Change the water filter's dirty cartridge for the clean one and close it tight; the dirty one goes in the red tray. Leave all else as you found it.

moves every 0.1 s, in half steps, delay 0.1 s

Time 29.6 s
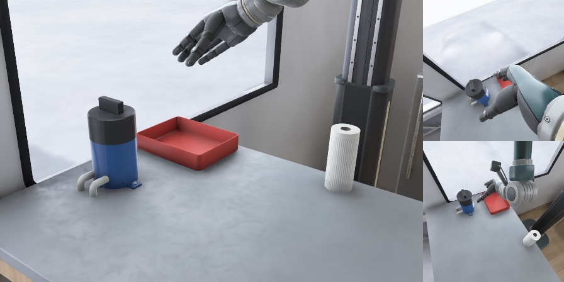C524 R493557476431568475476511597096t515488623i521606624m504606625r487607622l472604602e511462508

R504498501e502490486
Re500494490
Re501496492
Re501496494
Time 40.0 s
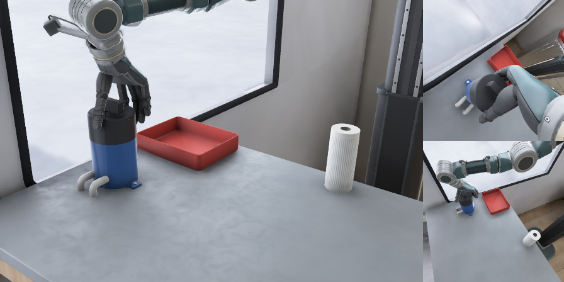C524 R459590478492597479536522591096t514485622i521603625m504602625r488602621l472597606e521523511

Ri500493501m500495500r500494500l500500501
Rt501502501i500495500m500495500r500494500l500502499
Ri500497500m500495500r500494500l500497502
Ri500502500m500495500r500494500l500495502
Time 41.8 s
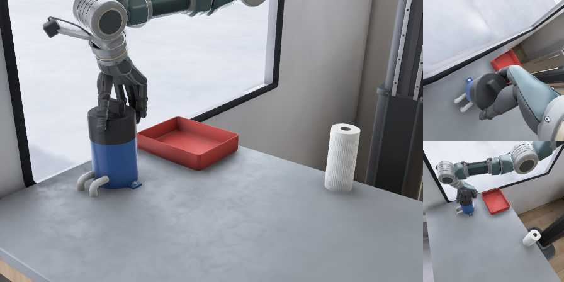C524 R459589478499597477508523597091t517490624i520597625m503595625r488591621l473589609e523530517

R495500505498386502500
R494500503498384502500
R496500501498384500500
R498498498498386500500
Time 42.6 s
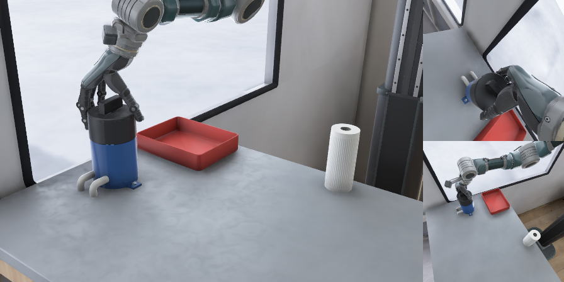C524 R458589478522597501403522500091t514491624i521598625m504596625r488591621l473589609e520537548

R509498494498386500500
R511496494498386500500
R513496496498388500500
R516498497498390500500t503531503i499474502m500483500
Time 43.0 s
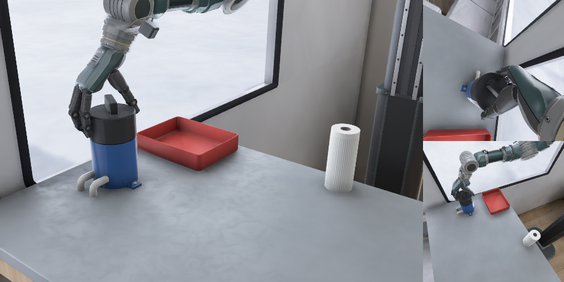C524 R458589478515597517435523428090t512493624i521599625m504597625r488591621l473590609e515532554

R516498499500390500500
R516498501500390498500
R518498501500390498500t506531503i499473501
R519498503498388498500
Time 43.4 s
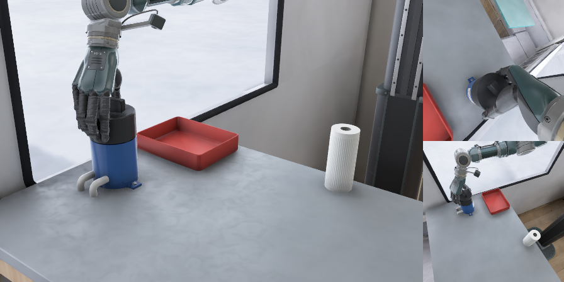C524 R458589477498597523506523403090t510493624i520599625m503597625r488591621l473590609e510526547

R519498505498398500500t508531503i500473501
R517498505500416500500
R515498508502448498500
R513498508502478498500t509532503
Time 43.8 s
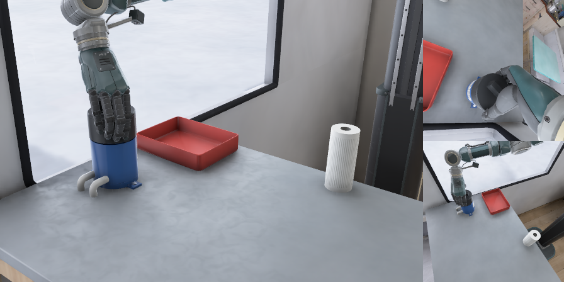C524 R458589477484597516565523428090t511491623i519598625m502596626r488591621l473590609e508520536

hold
hold
R511498506502496500500t505519504i500485502m501491500l500502500
R511498504502492500500t501503501i500498500m500498500l500501500
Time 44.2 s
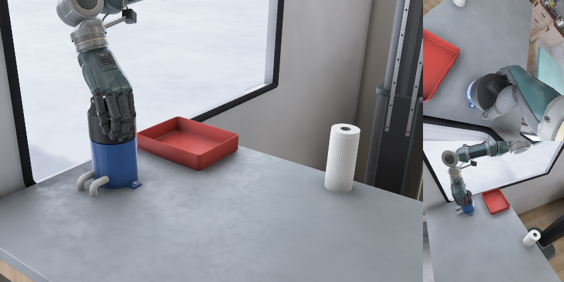C524 R458589477484597515569522431090t511491623i519597625m502595626r488591621l473590609e508520535

R509496505500490500500t500499499i500501500m500501500r500501500
R509494505500490500500t500500499i500502500m500502500r500502500l500501500
R507492505502492500500t501499499i500502500m501502500r500503500l500502499
R507490503502498500500t501498499i500502500m501502500r500503500l500502499
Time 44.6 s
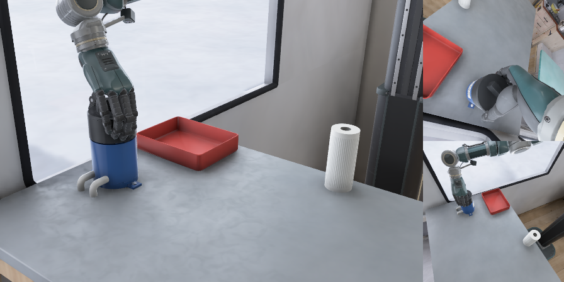C524 R459589477483597515573523436095t510489622i519600625m501598626r488592621l473592608e508519533

R502490500500526500500t501492497i501509497m501510499r500509500l500509496
R500490498500560500500t503492496i501510496m501514496r500515499l499513494
R500494500500586500500t503495498i502508497m501510497r500516497l498517490
R500496500500602500500t503499500m501504498
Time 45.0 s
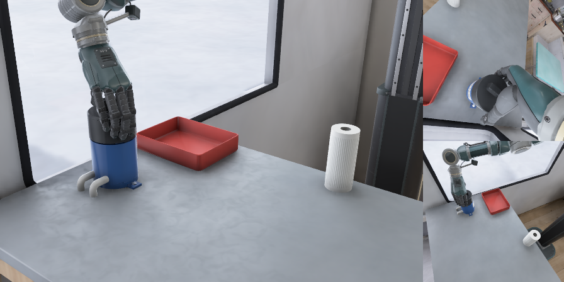C524 R458587477488597519552523418096t513481619i520609622m503610623r488605621l473600604e509523542

R498496502500610500500t501501501
R498496500500610500500
R498498500500608498500t500501501
R498498502500606498500
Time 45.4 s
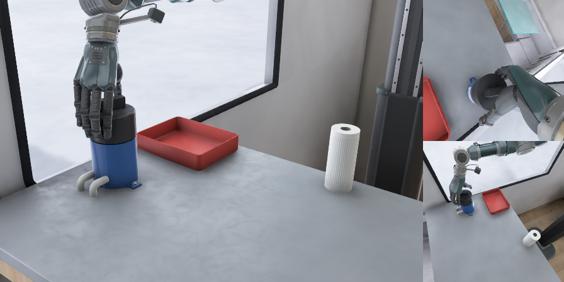C524 R458587477505597522477523405096t515482620i521612621m504612622r488612619l472607601e512529553

R501498504500608500500l499504497
R501500504500610500500
R503500504500612500500
R503500504502614500500
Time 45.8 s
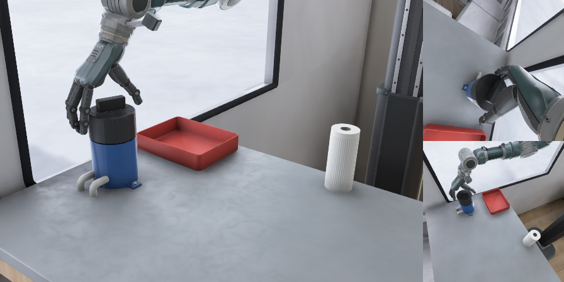C524 R458587477520597511416523451096t515482620i521612621m504612622r488612619l472607600e517534552

R505500503502614500500
R505500505502612500500
R507500505502612498500e513502431
R507500505502612498500
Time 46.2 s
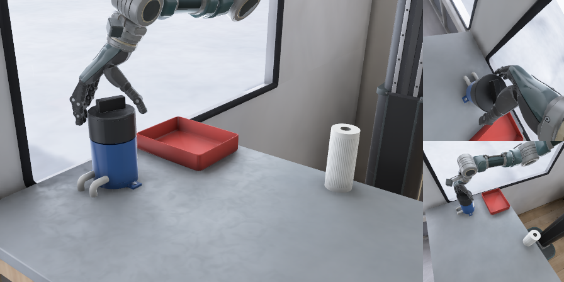C524 R458587478521597493407522530096t515482620i521612621m504612622r488612619l472608600e521537540

R509500505502612498500
R512502502502612498500
R512504500502612498500
R512504500502610498500
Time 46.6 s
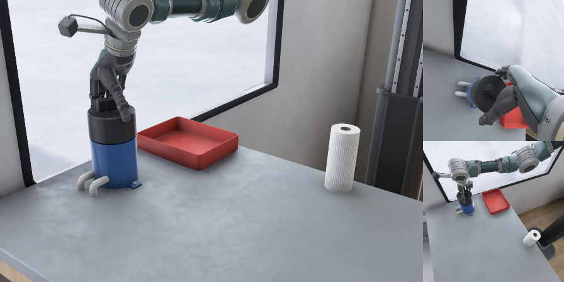C524 R458587478509597478460523589096t515482620i521612621m504612622r488612619l472608600e523534523

R512502500502598498500
R512502498502582498500
R510500500502550500500
R508498501502518500500
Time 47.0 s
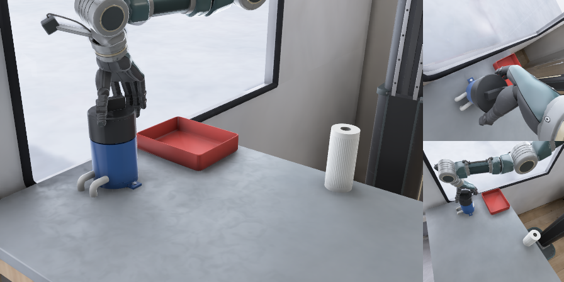C524 R458588478495597478525523594096t515482620i521612621m504612622r488612619l472608600e521525513

hold
hold
R502500502500504500500t501502501i500496502m500498501r500499501l500497502
R502500502498508500500t501506503i500492504m500495503r500496503l500494504
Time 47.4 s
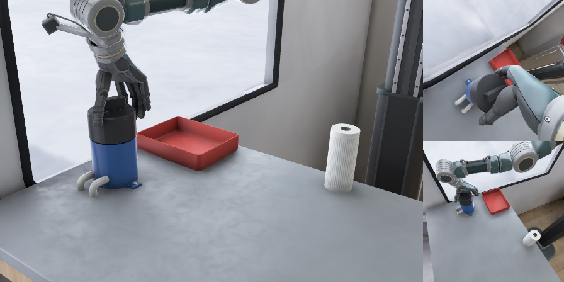C524 R459588478494598479528522593096t515482620i521611622m504612622r488612619l472607600e521524512

R504500501500508502500r500495503
R506500501500506502500t500505502i500494502m500495502r500494502l500496502
R506500501500506500500t500501500i500496500m500494500r500493501l500496502
R506500501500506500500i500501500r500495500l500498501
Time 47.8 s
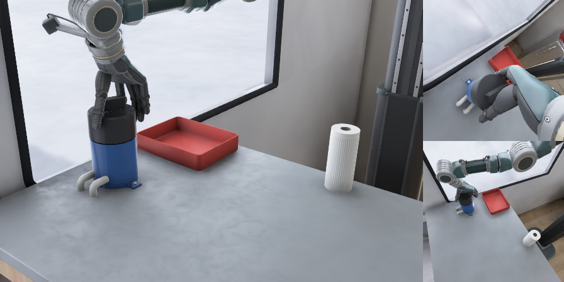C524 R458589478492597479533523592096t515486622i521602625m504606625r488606622l472600604e521523512

R504500499500504500500m500495500r500495500l500502499
R504498499500498500500m500494500r500496500
R502498502500472500500m500494500r500495500l500499501
R501498504500440500500m500495500r500495500l500501500
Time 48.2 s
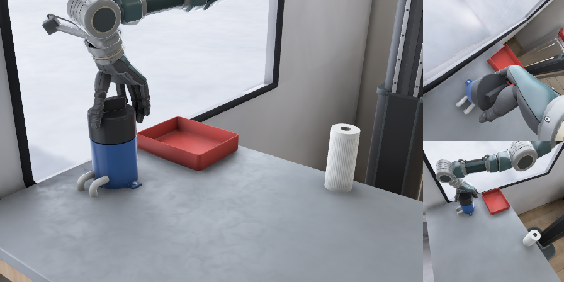C524 R458589478493597479533522592096t515486622i521603625m504598625r488599622l472601604e521524512

R499496504498414502500t500503501m500499500l500499500e512546547
R496498503498396502500t500522504i500493502m500496500l500496502
R496498501498390500500t500537503i500486503m500492500
R498498498500388500500t501547501i499480504m501488500
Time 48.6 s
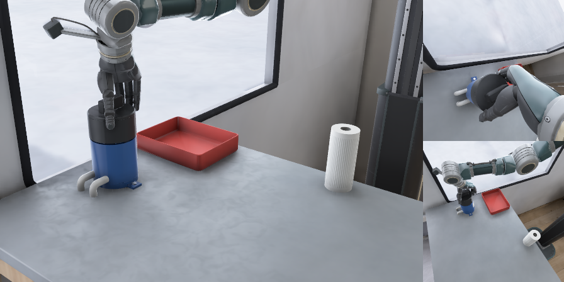C524 R458589478507597478468523592095t515490623i521602625m504597625r488595622l472598606e524534525

R498498498500388502500m501487500e491522577
R497498496500388502500t502544501
R499498496500388500500t503544501
R501498496498388502500
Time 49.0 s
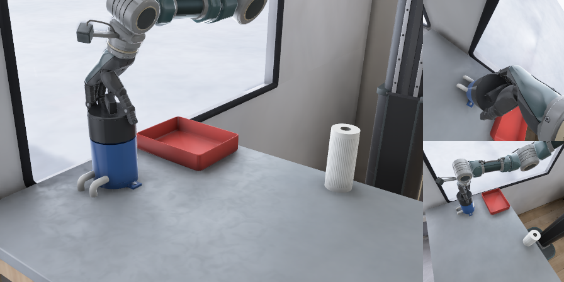C524 R458589478521597491411523538092t514491623i521601626m504597625r488595622l472596607e521537541

R503498495498388502500
R503496495498388502500
R505496495498388502500e472472541
R507496495498390502500
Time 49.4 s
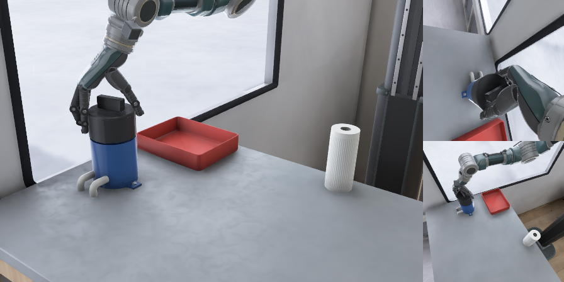C524 R458589477521597510412524459092t515492624i521601626m504597625r488595622l472596607e517534552

R510496496496392503500
R510496498496392503500
R510496498496392501500t504542500
R510496500496394501500
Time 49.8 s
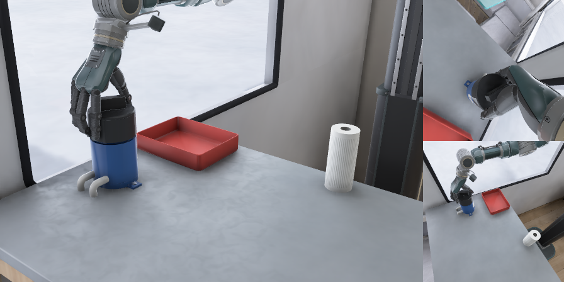C524 R458589477507597523469524408092t513492624i521601626m504597625r488595622l472596607e512528551

R512498500496392501500
R512498502496390501500
R512496502498400498500t506542500i499480503
R511496504498418498500
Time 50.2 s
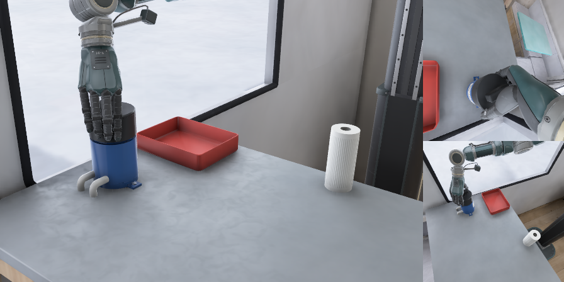C524 R458589477489597521544524414092t514492623i521601626m504597625r488595622l472596607e508521540

R511496504498450498500
R511496502497480496500i500482503m500485500
hold
R511496502500500498500
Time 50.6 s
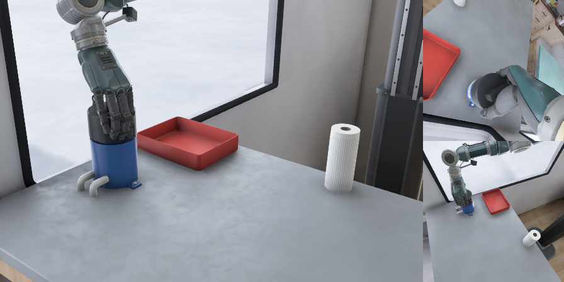C524 R458588477483597516569523431091t516493624i520600626m503598625r488595622l472596607e508519535

hold
Rt503541500
R506496501500500500500
hold
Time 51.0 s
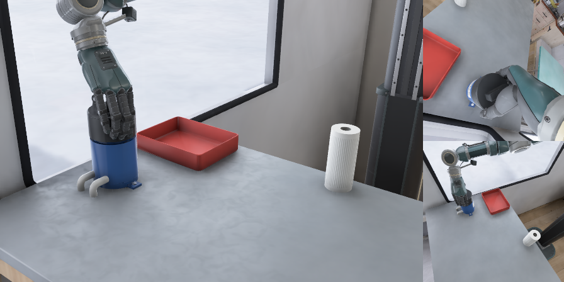C524 R458588477483597516569524431091t516493624i520600626m503598625r488595622l472596607e508519535

hold
Rt501540500
R504498501500500500500
hold
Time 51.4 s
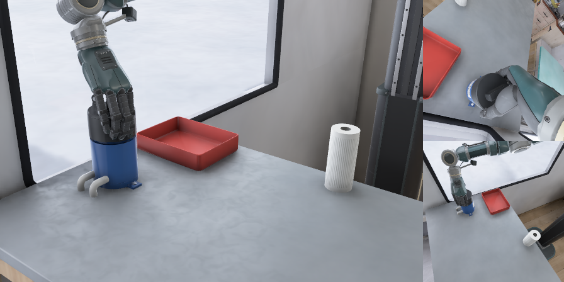C524 R458588477482597516569524432091t516493624i521600626m503598625r488595622l472596607e508519534

hold
hold
hold
R509498503500498498500t500522502i500490502m501491500
R511498502497494496500t500502500i500499500m500499500
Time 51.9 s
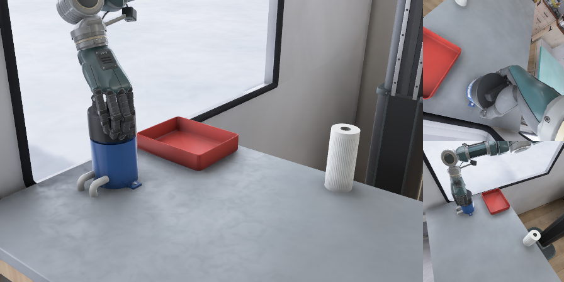C524 R458588477482597516569524432091t516493624i521600626m503598625r488595622l472596607e508519534

R511496502497492496500t501499500i500501500m500501500r500501500l500501500
R509494503500492498500t501499500i500502499m500502500r500502500l500502499
R509492503500492500500i500502499m500502500r500503500
R507490503500498500500t501500501i500501500m500503500r500503500l500504498
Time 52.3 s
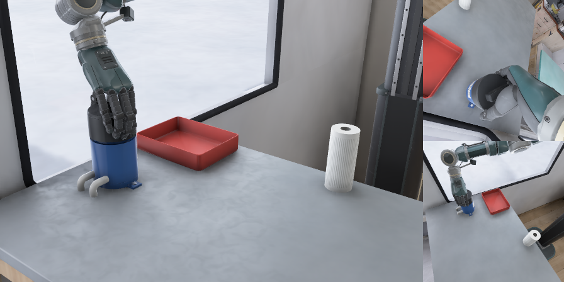C524 R459588477483597515573522436096t515489623i520603625m503599625r488597622l472596607e508518533

R502490502500526500500t501495499i501509496m500509499r500512499l499510495
R500488500500560500500t501492496i501514492m501511497r500514497l499514492
R500492502500588500500t500493496i501514492r500511497
R498496500500604500500t499497498i500504497l500505496
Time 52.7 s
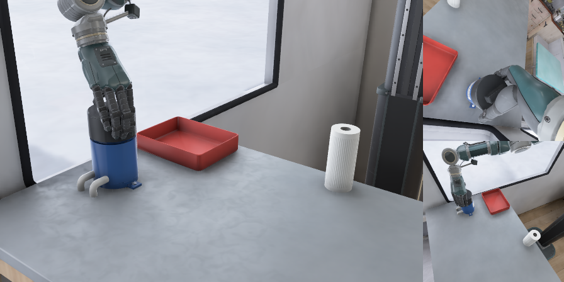C524 R459587477488597519552523418096t516483621i521612621m503609624r488610620l472607601e509522542

R498498500500608500500t499500500i500498501
R498496500500608500500t500501501i500496503l500501499
R500498500500608500500
R498498502500608500500t500501500l499502498
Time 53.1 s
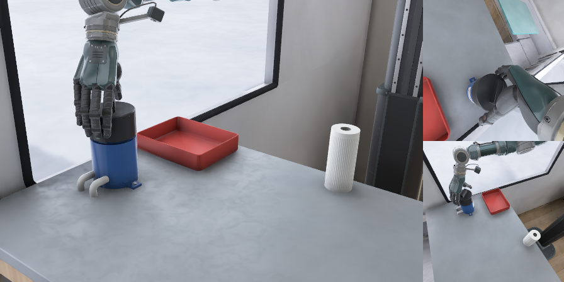C524 R458586477505597522477523405096t515482620i521612621m504611623r488612619l472607600e512528553

R500498502500608498500
R500500502500610498500
R501500504500612500500l500502498
R503500506500614500500
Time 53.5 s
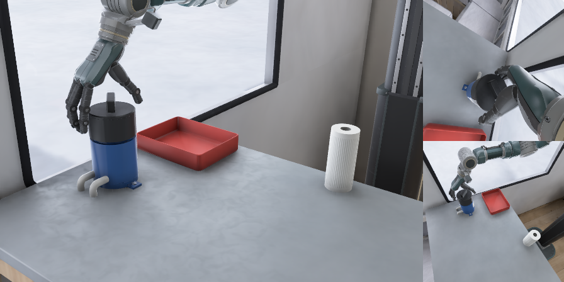C524 R458586477520597511416523451096t515483620i521612621m504612623r488612619l472606601e516533553

R505500505502614500500
R505500505502612498500l499502498
R507500505502612498500
R507500505502612498500l499504497e509494423
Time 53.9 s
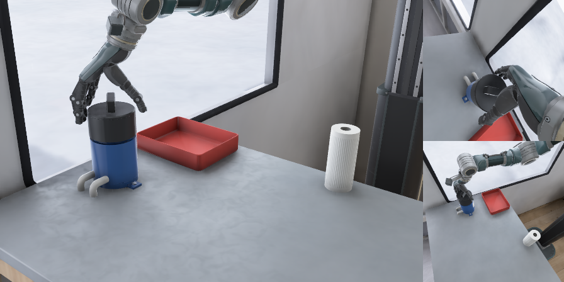C524 R458586478521597492407523530096t515483620i521612621m504612623r488612619l473605602e521537540

R509502505504612497500
R511502502504612497500
R512502500502612498500l499502498
R512502500502610500500
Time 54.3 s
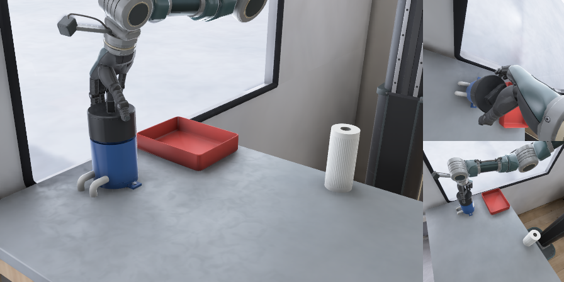C524 R458587478509597479460523589096t515483620i521612621m504612623r488612619l473606601e523533524

R512504500502598500500
R512504500502582500500
R508500501502550500500l500502498
R506498501500518500500
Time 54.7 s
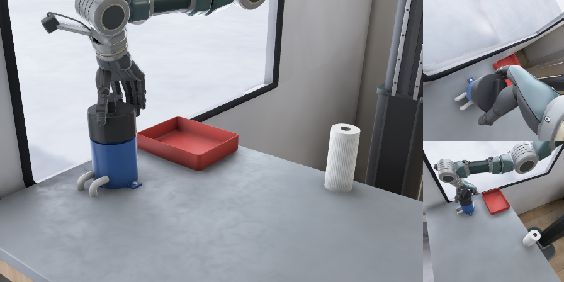C524 R458588478494597478525523594096t515483620i521612621m504612623r488612619l473605602e521525513

hold
R504498501500500500500
hold
hold
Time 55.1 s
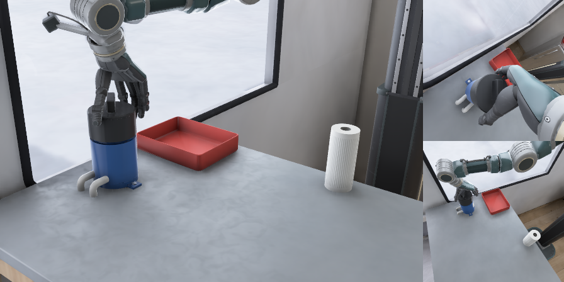C524 R458588478493597478528523593096t515483620i521612621m504612623r488612619l473604602e521524513

R504498501500504500500t500501501i500496502m500498501r500498501l498501500
R504500501500508500500t500505503i500493504m500495503r500494503l499495503
R504500501500508500500l499496502
R507500503500506500500t500506502i500494502m500495501r500495502
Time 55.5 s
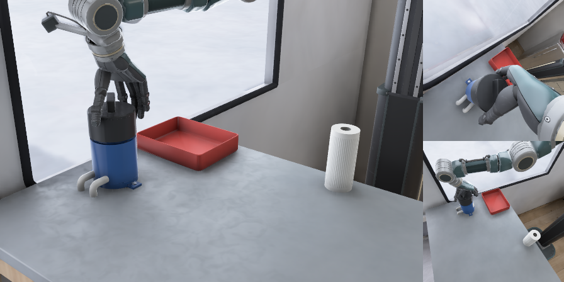C524 R458588478493597479531522592096t515485622i521607624m504608624r488609621l472602604e520523512

R507498503500506500500t500502500i500495501m500494500r500495500l500498501
R505500503500506500500t500501500i500501500m500495500r500495500l500503499
Rt500500501m500494500r500496500
R504498499500498500500m500494500r500495500l500501500
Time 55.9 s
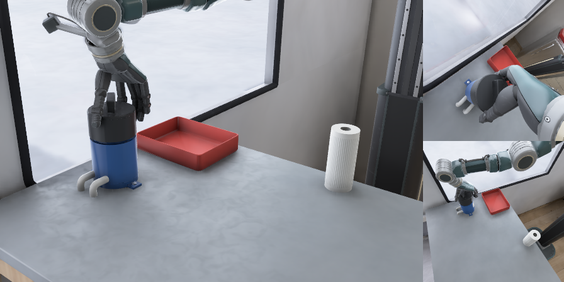C524 R458588478492597479535522591096t515485622i521602626m504602625r488602622l472602604e520522512

R502498502500472500500t501500500m500494500r500495500l500496502
R501498504498440502500m500494500r500495500
R499496504498414502500t500508503i500497501m500498501l500496502
R496496503498396500500t500523505i499490502m500495500e506544562
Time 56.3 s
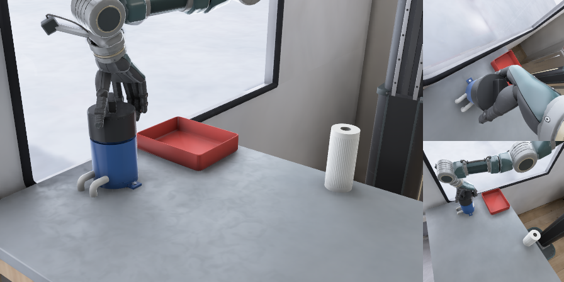C524 R458588478498597477507523597096t516485622i521603625m504596625r488596622l472598605e523530518

R496498499500390500500t500537505i499483504m501490500
R496498501500388502500t501540503i500482503m501487499
R496498499498388502500t502541503i500480503m501482499r500499500l500499501
R498498498498388502500i499479502r500496500l500497501e485510580
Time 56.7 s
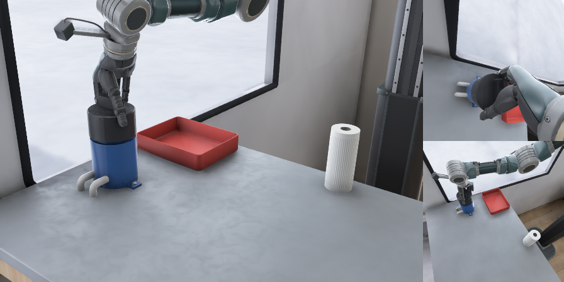C524 R458588478516597483434523571092t515491624i521600626m503597625r488595622l472596606e523537533

R497498496498388502500
R499498494498388502500
R501498494498388502500
R501498494498388502500
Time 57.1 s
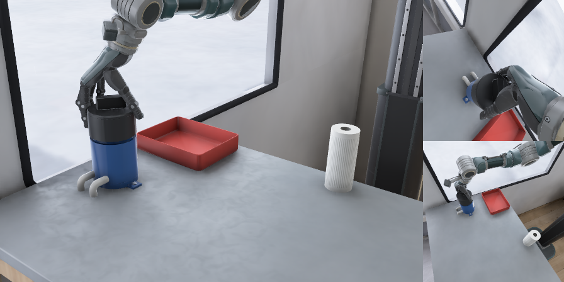C524 R458588478523597500403523498092t515491624i521599626m503597625r488592622l473590609e519536548

R503498493498388502500
R505496495498390502500
R507496495498392500500
R508496497498392500500
